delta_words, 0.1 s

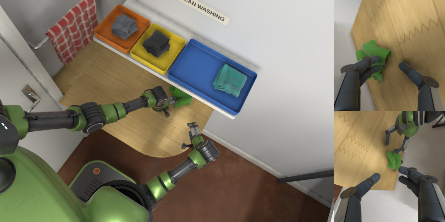R 256 1150 352, -17 53 83, -11 -85 52, 40, tips 0 -29 146, 12 28 147, -12 28 147. L 163 1248 525, 59 75 31, -66 67 -35, 40, tips 0 29 145, 12 -28 147, -12 -28 146. Base. Camera 1284, 11 93 36, 99 -11 0

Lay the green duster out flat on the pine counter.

R right 0 close 1t500500500i500500500m500500500 L up 1 tipnear 1 ccw 2 tipright 1 open 14t500507500i500492500m500492500 B500500500
